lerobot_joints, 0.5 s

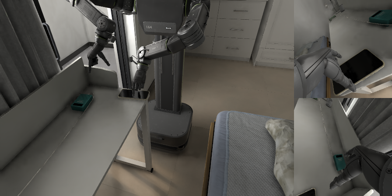R joints 121 42 -129 120 -111 75 -57, 500 -201 962, 0 12 -99, 74 -67 -8, 61, tips 13 -10 103, 13 89 104, 5 37 62, -8 33 55, -18 33 50. L joints 84 6 -122 112 33 -77 135, 405 -60 791, 1 -17 -99, -99 -10 0, 61, tips 13 10 103, 13 -89 104, 5 -37 62, -9 -34 56, -18 -33 50. Torso joints 695. Camera 1217 327 1414, -74 -29 -61, -33 94 -6
{"right_j1.pos": 120.7, "right_j2.pos": 42.4, "right_j3.pos": -128.8, "right_j4.pos": 120.2, "right_j5.pos": -111.4, "right_j6.pos": 75.3, "right_j7.pos": -57.0, "right_grip.pos": 75, "right_thumb_x.pos": 12.9, "right_thumb_y.pos": -10.5, "right_thumb_z.pos": 103.3, "right_index_x.pos": 12.6, "right_index_y.pos": 88.9, "right_index_z.pos": 103.8, "right_middle_x.pos": 5.0, "right_middle_y.pos": 36.6, "right_middle_z.pos": 62.0, "right_ring_x.pos": -7.8, "right_ring_y.pos": 33.3, "right_ring_z.pos": 55.2, "right_little_x.pos": -17.9, "right_little_y.pos": 32.8, "right_little_z.pos": 49.9, "left_j1.pos": 84.1, "left_j2.pos": 5.9, "left_j3.pos": -122.3, "left_j4.pos": 112.0, "left_j5.pos": 33.0, "left_j6.pos": -77.5, "left_j7.pos": 135.4, "left_grip.pos": 75, "left_thumb_x.pos": 12.6, "left_thumb_y.pos": 10.5, "left_thumb_z.pos": 103.2, "left_index_x.pos": 12.7, "left_index_y.pos": -88.9, "left_index_z.pos": 103.7, "left_middle_x.pos": 5.3, "left_middle_y.pos": -36.9, "left_middle_z.pos": 62.2, "left_ring_x.pos": -8.6, "left_ring_y.pos": -33.7, "left_ring_z.pos": 55.7, "left_little_x.pos": -18.2, "left_little_y.pos": -32.5, "left_little_z.pos": 49.8, "t1.pos": 694.6}

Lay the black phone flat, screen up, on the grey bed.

{"right_j1.pos": 120.7, "right_j2.pos": 42.4, "right_j3.pos": -128.8, "right_j4.pos": 120.2, "right_j5.pos": -111.4, "right_j6.pos": 75.3, "right_j7.pos": -57.0, "right_grip.pos": 75, "right_thumb_x.pos": 12.5, "right_thumb_y.pos": -11.1, "right_thumb_z.pos": 102.5, "right_index_x.pos": 12.6, "right_index_y.pos": 88.9, "right_index_z.pos": 103.9, "right_middle_x.pos": 5.0, "right_middle_y.pos": 36.6, "right_middle_z.pos": 62.1, "right_ring_x.pos": -7.8, "right_ring_y.pos": 33.3, "right_ring_z.pos": 55.3, "right_little_x.pos": -17.8, "right_little_y.pos": 32.9, "right_little_z.pos": 49.9, "left_j1.pos": 79.8, "left_j2.pos": 5.2, "left_j3.pos": -124.3, "left_j4.pos": 107.8, "left_j5.pos": 29.0, "left_j6.pos": -75.8, "left_j7.pos": 135.7, "left_grip.pos": 76, "left_thumb_x.pos": 12.8, "left_thumb_y.pos": 11.1, "left_thumb_z.pos": 103.7, "left_index_x.pos": 12.7, "left_index_y.pos": -88.7, "left_index_z.pos": 104.2, "left_middle_x.pos": 5.3, "left_middle_y.pos": -36.9, "left_middle_z.pos": 62.2, "left_ring_x.pos": -8.8, "left_ring_y.pos": -34.2, "left_ring_z.pos": 55.0, "left_little_x.pos": -18.0, "left_little_y.pos": -32.5, "left_little_z.pos": 49.8, "t1.pos": 694.6}
